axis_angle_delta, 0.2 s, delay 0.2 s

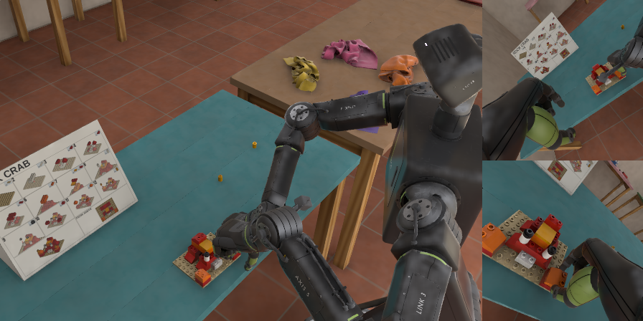R 473 33 50, 0 -2 -100, 89 -45 1, 15, tips 15 25 124, 15 66 125, 6 45 63, -10 43 56, -22 41 51. L 400 289 334, 0 -1 -100, -88 47 0, 25, tips 14 -19 124, 15 -75 125, 6 -43 74, -10 -40 66, -21 -39 60. Base. Camera 257 917 1164, 17 -74 -65, -97 -26 4

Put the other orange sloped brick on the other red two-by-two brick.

right position: -0.2 0.0 -1.1; rotation: -0.38 0.93 0.01 0.1; gripper: 0.0; thumb: 0.3 2.2 -0.6; index: 0.4 -2.1 -0.7; middle: 0.0 0.0 0.0; ring: 0.0 -0.1 0.1; little: 0.1 0.0 0.0
left position: 0.0 0.0 0.0; gripper: 2.5; thumb: 0.0 0.0 0.0; index: 0.0 0.0 0.0; middle: 0.0 -0.1 0.0; ring: 0.0 0.0 0.0; little: 0.0 0.0 -0.1
base: 0.0 0.0 0.0
